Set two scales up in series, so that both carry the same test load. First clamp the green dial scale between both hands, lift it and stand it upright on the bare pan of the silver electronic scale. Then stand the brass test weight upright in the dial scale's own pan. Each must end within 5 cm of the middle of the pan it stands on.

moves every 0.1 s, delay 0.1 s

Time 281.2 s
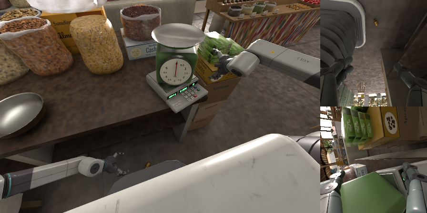C553 R574603404490555583506583445126t500425645i512574647m488574647e640555284 L441712293544587523462494592094t500556646i512445647m488445647e364589242

L513551513494485496500
L516553513494486497500
L518553512494486497500
L519549509495488497500
L518546505495490498500
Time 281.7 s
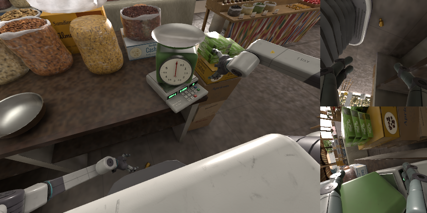C553 R574603404490555583506583445126t500425645i512574647m488574647e640555284 L449739300544586524441508580094t500556646i512445647m488445647e383613239

L515537503497493499500
L513529501498495499500
L509520499499496500500
L506513498
L503507498500499500500
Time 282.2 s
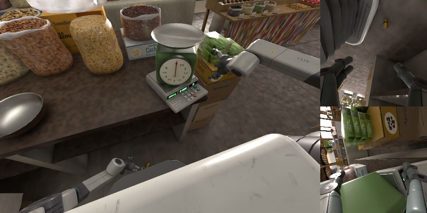C553 R574603404490555583506583445126t500425645i512574647m488574647e639555284 L456756301544587524433514573094t500556646i512445647m488445647e408628237

L500502499
hold
hold
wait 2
L500499500
hold
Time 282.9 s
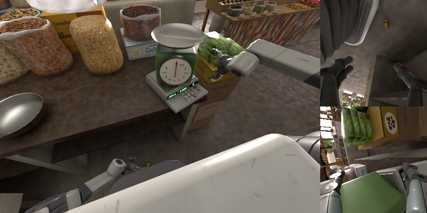C553 R574603404490555583506583445126t500425645i512574647m488574647e639555284 L456756301544586524433514573094t500556646i512445647m488445647e409629237

hold
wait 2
L500500500
Re500504500 L500502499e500503501
Re500507499 L500505499e498506500
Re500510499 L499508499e497509500
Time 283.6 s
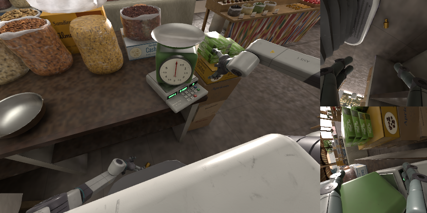C553 R574603404490555583506583445126t500425645i512574647m488574647e639555284 L456757301544587524433514573094t500556646i512445647m488445647e410628237

R499497499e500512498 L500509499e498511500
R499496499e500514498 L499510499e498512500
Re500516498 L500512499e497514501
Re500518498 L500515499e497516501
Re500520498 L500517499e496519501
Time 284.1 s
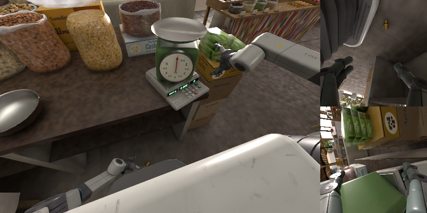C554 R574596403490555583506583445126t500425645i512574647m488574647e640555282 L457756300544587524433514573094t500556646i512445647m488445647e410628236

Re500521499 L499518500e495520501
Re500523499 L499519500e495521502
R499496498e500523500 L500520500e496521502
Re500523500 L500520500e497522502
Re499523501 L500522499e498523501
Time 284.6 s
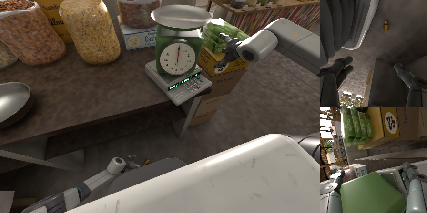C555 R575584400490555583506583445126t500425645i512574647m488574647e641556279 L458756297544587524433514573094t500556646i512445647m488445647e409628234

Re499523502 L499522499e498523501
Re499522503 L499522499e499523502
Re499522503 L500523499e500523502
Re499522504 L500523499e499523502
Re498522504 L500522499e496523502
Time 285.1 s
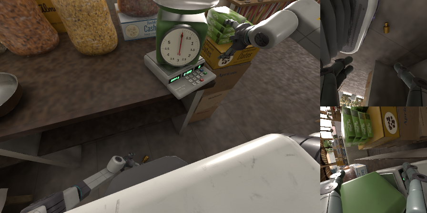C557 R577572396490555583506583445126t500425645i512574647m488574647e642556276 L459757293544586524433514573094t500556646i512445647m488445647e410628231

Re498522505 L499520499e493522503
Re498522505 L500519500e493521503
Re498522506 L500519500e493521503
R500499499e498522507 L500518500e491521504
Re498521507 L499516500e488520505
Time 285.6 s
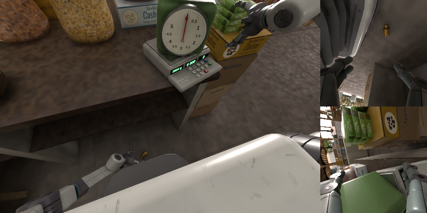C559 R578561391490555583506583445126t500425645i512574647m488574647e642554273 L461755288544586524433514573094t500556646i512445647m488445647e409626227

Re498521508 L499515499e486519505
Re498517507 L500513500e490516505
Re498513506 L499511500e494513504
R499498498e499509505 L500508501e498510503
R499500498e499507504 L500506500e499508502
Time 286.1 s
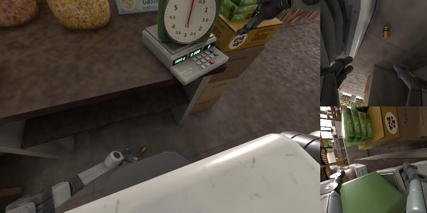C561 R581550385491555583506583445126t500425645i512574647m488574647e643554271 L462752283544587524433514573094t500556646i512445647m488445647e405625224

Re499505503 L500505499e499506501
Le500504501
L500500500
L500499500
hold
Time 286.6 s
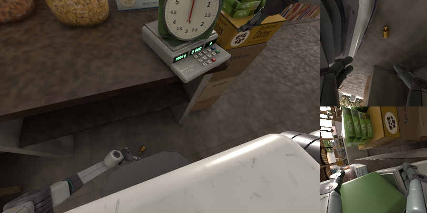C561 R581548384491555583505583445126t500425645i512574647m488574647e643553271 L463751283544586524433514573094t500556646i512445647m488445647e404625224

hold
hold
R499499499 L500500499
R499498499e499503502 L500503498e500504500
R500497498e499507504 L500507498e499508501
Re498512506 L500512497e497513503
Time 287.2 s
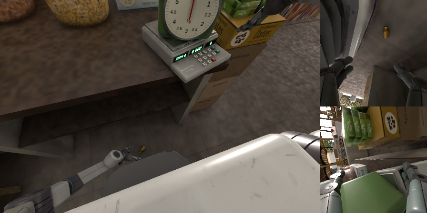C562 R581547384491555583505583445126t500425645i512574647m488574647e643553271 L463752281544587524433514573094t500556646i512445647m488445647e404625223

Re498514508 L500514499e494516505
Re497517511 L500518498e493519506
Re496519512 L500520500e492521507
Re496520514 L500520500500500500500e491522508
Re496520514 L500519499e490522508
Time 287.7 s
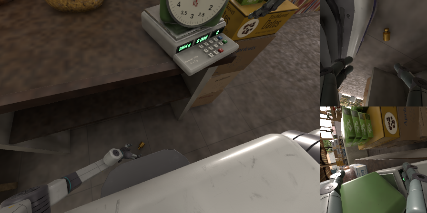C564 R583537378491555583505583445126t500425645i512574647m488574647e644550269 L465751276544587524433514573094t500556646i512445647m488445647e404622220

R499497498e496519514 L499518500e490521509
Re496517513 L499516500e491518509
R499499498e497514512 L500513501e492516509
R499499499e497511510 L499510501e493512508
Re498507507 L499506502e495508506
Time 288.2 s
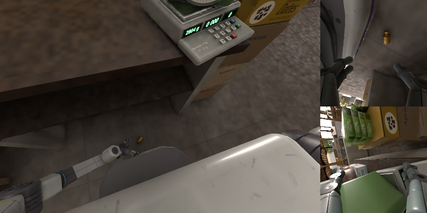C567 R586524371491555583505583445126t500425645i512574647m488574647e644547268 L468747268544587524433514573094t500556646i512445647m488445647e400620218

Le498504503
hold
hold
L501499499
hold
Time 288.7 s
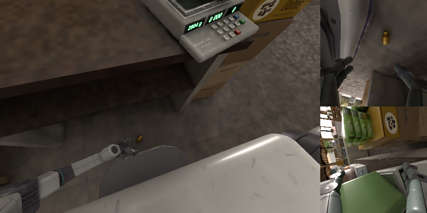C567 R586522370491555583505583445126t500425645i512574647m488574647e644547268 L468746268544587524433514573094t500556646i512445647m488445647e399619218

L500499500
L499500507
L498500517
L497501529
L495502538
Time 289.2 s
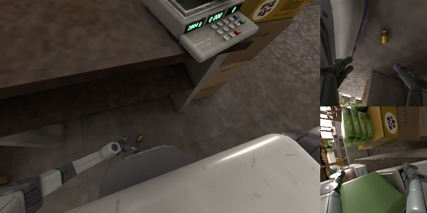C567 R586523370491555583505583445126t500425645i512574647m488574647e644547268 L467746273544587523433514573094t500556646i512445647m488445647e401620219

L495502536
L496501530
L497500517
hold
hold
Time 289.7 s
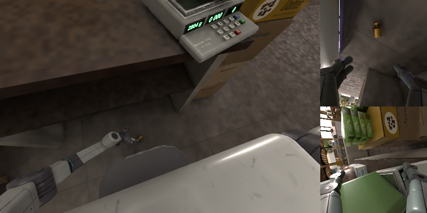C568 R586523370491555583505583445126t500425645i512574647m488574647e644547268 L465747287544587523434514573094t500556646i512445647m488445647e408622226

hold
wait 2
R500498498 L500501499
R500497498e499502504 L501504498e501505501
Re498506507 L501507498e497508503
Re497509510 L500510498e493512504
